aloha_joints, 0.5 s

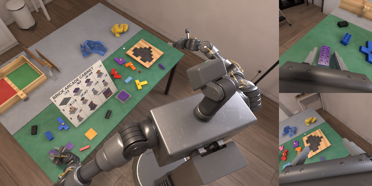R joints 42 36 -34 84 -34 -41 -115, 743 -319 284, 81 12 -57, 14 -99 0, 110. L joints -17 59 -40 72 32 -32 -86, 316 731 26, 55 62 -56, 74 -67 0, 52. Torso joints 866. Base. Camera -110 324 1297, 45 -20 -87, -35 -94 3
[-0.301, 1.027, -0.696, 1.260, 0.550, -0.550, -1.500, 0.47, 0.729, 0.625, -0.589, 1.463, -0.593, -0.709, -2.005, 1.00, 0.866, 0.000, 0.000, 0.000]

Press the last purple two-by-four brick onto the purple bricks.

[-0.298, 1.022, -0.698, 1.254, 0.550, -0.547, -1.501, 0.13, 0.729, 0.625, -0.589, 1.463, -0.592, -0.709, -2.005, 1.00, 0.866, 0.000, 0.000, 0.000]
